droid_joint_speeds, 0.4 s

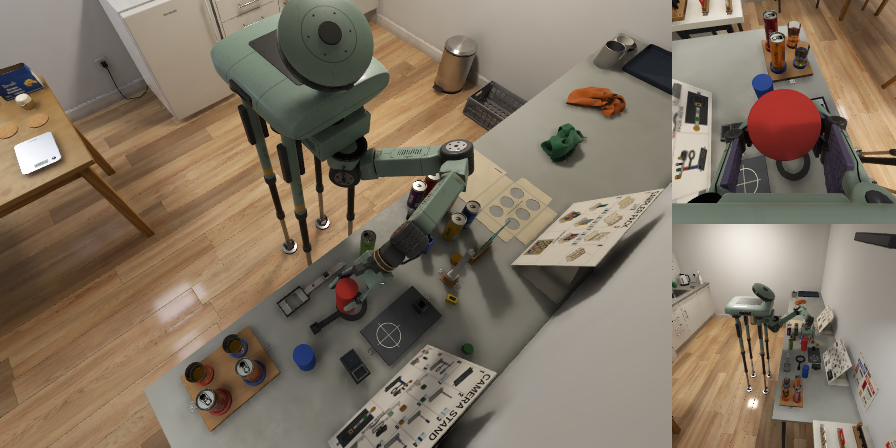R joints -42 109 72 114 43 58 31, 572 -307 272, -16 -69 -71, -98 22 0, 58. Torso joints 614. Base. Camera 792 -505 1167, -39 31 -87, 64 77 -1

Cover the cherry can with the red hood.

[0.67, 0.03, 0.03, -0.27, 0.51, -0.08, -0.72, 0.53, -0.002, 0.000, 0.000, 0.000]
